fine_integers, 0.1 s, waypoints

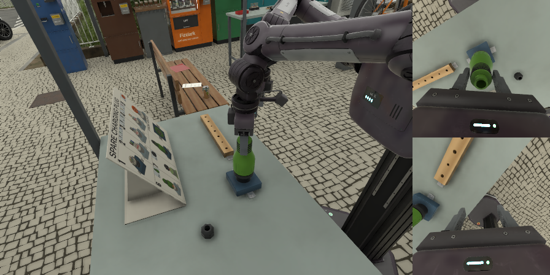R 385 -251 149, 0 0 -100, -57 -82 0, 72. L 496 -32 174, 0 0 -100, 32 95 0, 52. Base. Camera 633 435 583, -5 -79 -62, -99 13 -9
38478,-25128,14905,-29979,9336,39,7198,49602,-3166,17381,-5079,-30968,-62,5184,0,0,0

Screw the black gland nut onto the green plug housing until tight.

38481,-25086,14923,-30040,9313,16,7198,49580,-3111,17302,-5268,-30920,-47,1184,15,-18,2
